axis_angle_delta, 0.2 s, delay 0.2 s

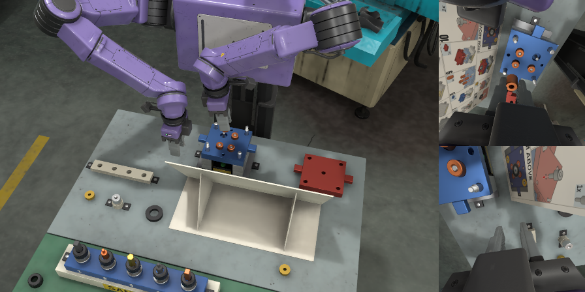R 304 -125 953, 0 0 -100, 100 -1 0, 30. L 253 8 1039, -2 17 -99, -99 -10 0, 21. Base. Camera 1103 201 1975, -62 -15 -77, -24 97 0

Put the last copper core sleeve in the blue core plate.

right position: 0.0 0.0 0.0
left position: -6.1 -1.9 -6.3; rotation: -0.09 0.08 -0.99 6.4; gripper: 0.0
base: 0.0 0.0 0.0
